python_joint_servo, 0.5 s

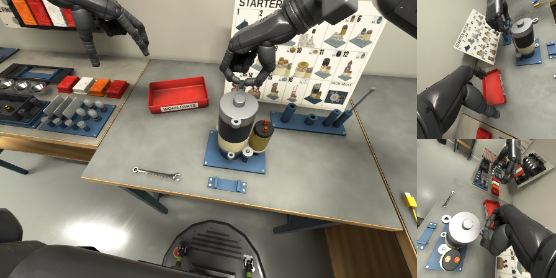R joints 106 31 -74 99 111 -70 -6, 440 3 1027, -10 6 -99, 20 98 4, 1, tips 17 34 107, 19 56 108, 6 44 69, -10 41 62, -22 40 56. L joints 106 66 -63 101 111 -86 -14, 458 278 1064, 0 -1 -100, -57 82 -1, 94, tips 15 8 124, 24 -101 125, 6 -102 125, -10 -41 66, -21 -39 59. Torso joints 196. Base. Camera 140 15 1266, 53 12 -84, 17 -98 -2
right.servo_j([1.852, 0.548, -1.285, 1.732, 1.937, -1.230, -0.101])
right.gripper.move(0.001)
right.move_thumb(0.017, 0.034, 0.107)
right.move_index(0.019, 0.056, 0.108)
right.move_middle(0.006, 0.044, 0.069)
right.move_ring(-0.010, 0.041, 0.062)
right.move_little(-0.022, 0.040, 0.056)
left.servo_j([1.843, 1.158, -1.105, 1.767, 1.932, -1.496, -0.246])
left.gripper.move(0.094)
left.move_thumb(0.015, 0.008, 0.124)
left.move_index(0.024, -0.101, 0.125)
left.move_middle(0.006, -0.102, 0.125)
left.move_ring(-0.010, -0.041, 0.066)
left.move_little(-0.021, -0.039, 0.059)
torso.move(0.196)
base.move(0.000, 0.000, 0.000)

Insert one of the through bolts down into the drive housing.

right.servo_j([1.846, 0.552, -1.287, 1.740, 1.926, -1.222, -0.102])
right.gripper.move(0.000)
right.move_thumb(0.017, 0.038, 0.105)
right.move_index(0.020, 0.051, 0.106)
right.move_ring(-0.010, 0.040, 0.062)
right.move_little(-0.021, 0.040, 0.056)
left.move_little(-0.021, -0.040, 0.059)
